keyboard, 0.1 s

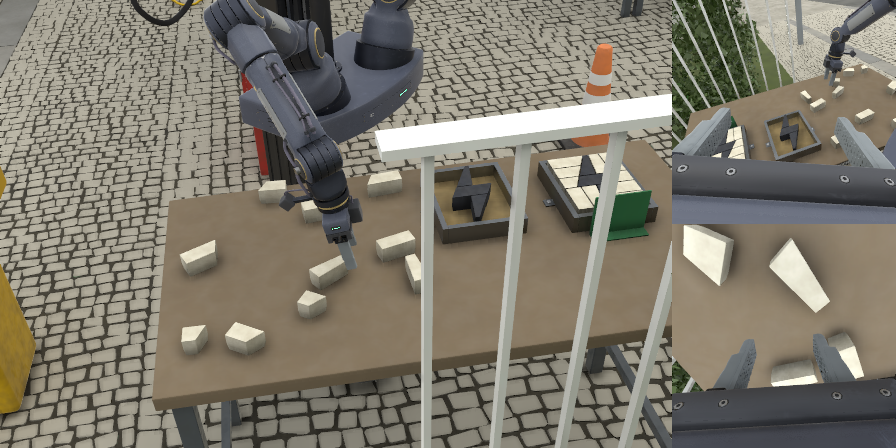R -38 957 1146, 20 98 0, 1 0 100, 60. L 270 619 1731, -14 28 -95, -95 22 20, 110. Base. Camera 1052, -4 61 79, 100 7 0

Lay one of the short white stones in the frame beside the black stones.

R> a19 s14 e5 l2
